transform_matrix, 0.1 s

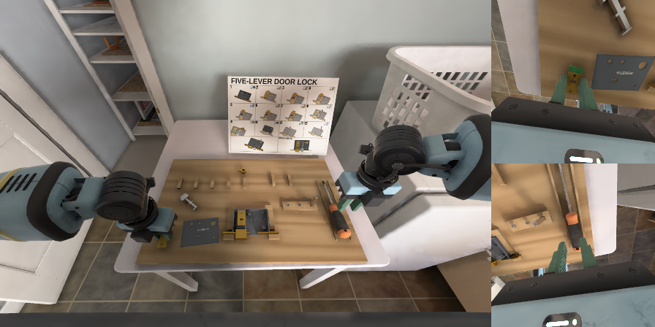R 433 -276 850, 0 0 -100, 1 -100 0, 26. L 379 226 789, 1 0 -100, -6 -100 0, 23. Base. Head 0 48. Camera 204 0 1277, 67 0 -74, 0 -100 0
right matrix: 1.000 0.006 -0.003 0.433 0.006 -1.000 -0.002 -0.276 -0.003 0.002 -1.000 0.850; gripper: 0.026
left matrix: 0.998 -0.064 0.011 0.379 -0.064 -0.998 -0.002 0.226 0.011 0.001 -1.000 0.789; gripper: 0.023
base: 0.000 0.000 0.000
head: -0.001 0.839

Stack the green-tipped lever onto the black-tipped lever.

right matrix: 1.000 0.006 -0.003 0.433 0.006 -1.000 -0.001 -0.276 -0.003 0.001 -1.000 0.850
left matrix: 0.975 -0.223 0.009 0.381 -0.223 -0.975 0.001 0.214 0.009 -0.003 -1.000 0.806; gripper: 0.013
head: 0.000 0.838
